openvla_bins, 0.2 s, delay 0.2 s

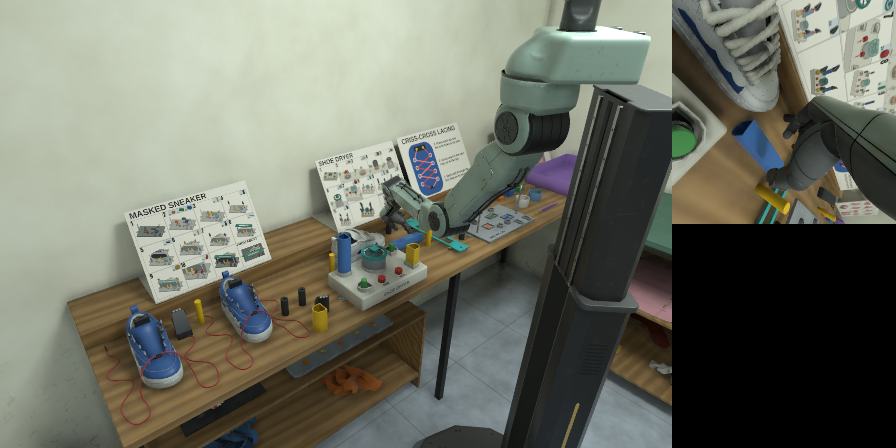R 261 19 1799, 58 65 49, -54 -14 83, 39, tips 19 16 149, 20 96 150, 8 52 90, -13 49 80. Base. Camera 952, -1 -88 -47

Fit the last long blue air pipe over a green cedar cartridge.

131 141 135 128 128 127 70 128 129 128 128 126 128 128 128 128 128 128 128 128 128 128
